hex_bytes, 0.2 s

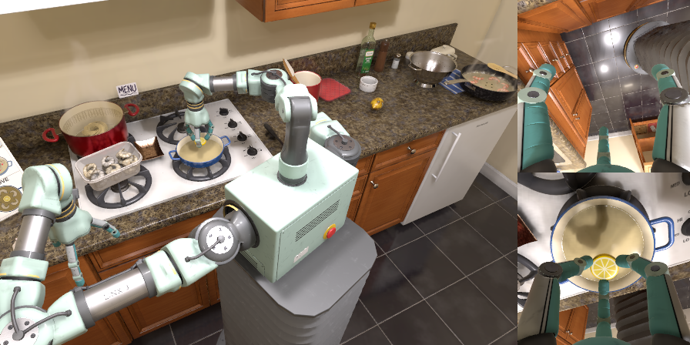R -212 895 1106, 0 100 0, 90 0 -44, 39, tips 0 -27 146, 25 14 146, -24 14 146. L -415 771 512, 0 100 0, 74 0 67, 142, tips 0 82 147, 71 -41 147, -71 -41 147. Base. Camera 1930, 1 69 72, 100 -2 0

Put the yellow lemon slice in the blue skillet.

8097EE92A800800800D35800800800800800800800800800800800800800800800000800800800800800800800800800800800800
